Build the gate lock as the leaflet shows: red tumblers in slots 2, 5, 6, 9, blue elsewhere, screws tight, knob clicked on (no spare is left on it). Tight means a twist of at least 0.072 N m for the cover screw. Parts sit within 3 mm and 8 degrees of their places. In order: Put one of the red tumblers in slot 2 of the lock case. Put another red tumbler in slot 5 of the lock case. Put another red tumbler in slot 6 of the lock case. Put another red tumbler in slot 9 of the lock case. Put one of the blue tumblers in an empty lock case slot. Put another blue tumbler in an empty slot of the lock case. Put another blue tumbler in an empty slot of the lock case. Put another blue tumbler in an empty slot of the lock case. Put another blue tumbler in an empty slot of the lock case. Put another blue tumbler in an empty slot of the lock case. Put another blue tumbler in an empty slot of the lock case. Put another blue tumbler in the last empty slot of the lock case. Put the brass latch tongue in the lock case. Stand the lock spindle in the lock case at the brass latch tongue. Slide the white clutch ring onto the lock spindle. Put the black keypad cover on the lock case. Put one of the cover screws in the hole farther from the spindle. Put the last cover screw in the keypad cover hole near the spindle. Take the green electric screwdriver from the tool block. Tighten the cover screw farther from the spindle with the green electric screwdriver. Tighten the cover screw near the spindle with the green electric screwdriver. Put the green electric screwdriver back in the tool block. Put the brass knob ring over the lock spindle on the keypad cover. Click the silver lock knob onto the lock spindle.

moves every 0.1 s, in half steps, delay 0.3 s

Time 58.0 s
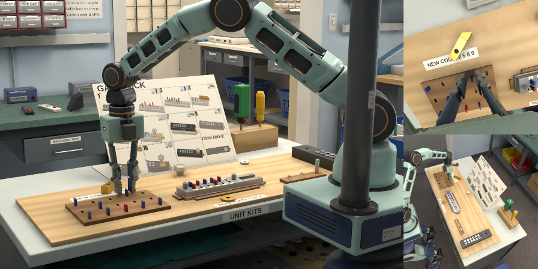C513 R450612604501600500586499550024e517501565

hold
hold
hold
hold
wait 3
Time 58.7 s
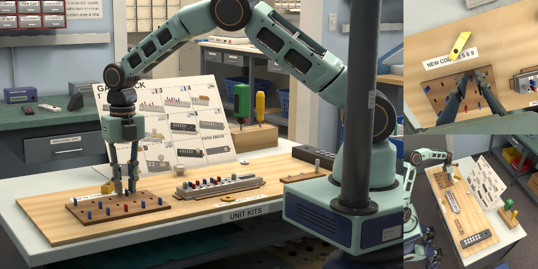C513 R450612604500600500586500550022e517501565

hold
hold
hold
hold
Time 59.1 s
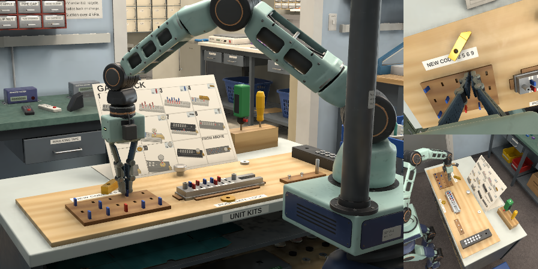C513 R450612604500600500586500550004e517501565

R498482500
R500464500
R511448505
R526444511
R557458520
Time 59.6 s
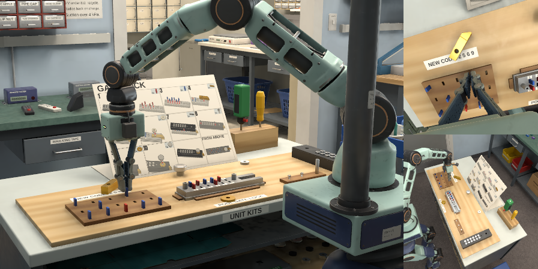C513 R450610604500600500586500550004e517501565

R584480527
R597494533
R598498535
R599500533
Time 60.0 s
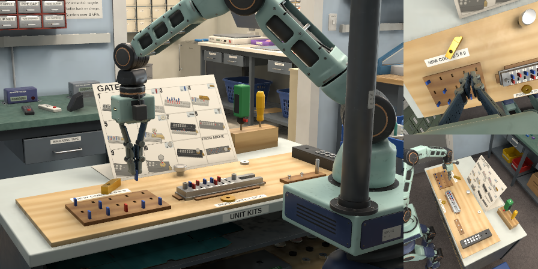C513 R459600607500600500586500550004e524493565

R597500533
R598498535e545472503
R598498535
R597500533
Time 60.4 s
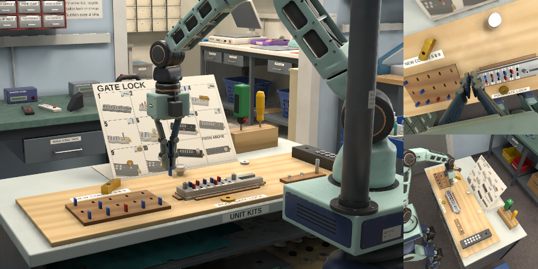C513 R480600615499600500586500550004e536484567

R597502533
R586508528
R568514523
R540522514
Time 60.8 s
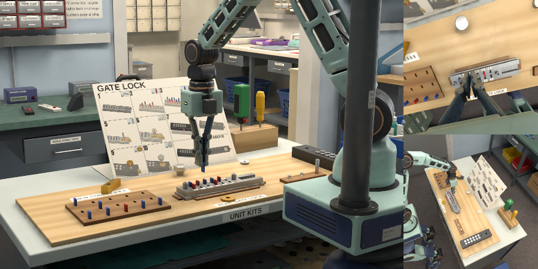C513 R502600622500600500586500550004e546478568

R515524506
R502520500
R500512500
hold
